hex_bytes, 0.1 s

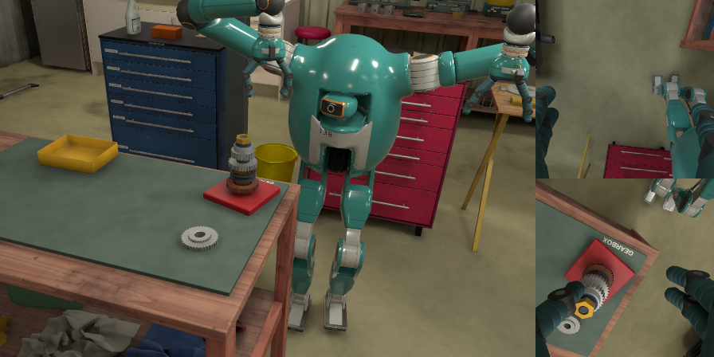R 15 415 1267, 0 100 0, 97 0 23, 79, tips 0 -49 146, 12 48 147, -12 48 147. L 619 420 1184, 0 100 0, -98 0 20, 126, tips 0 75 145, 12 -74 147, -12 -74 147. Base. Camera 698, 2 48 88, 100 -4 0

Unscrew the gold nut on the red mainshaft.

8008008008008008006028008008008008008008008008008008008008008008000008008008008008008008008008007D673084D
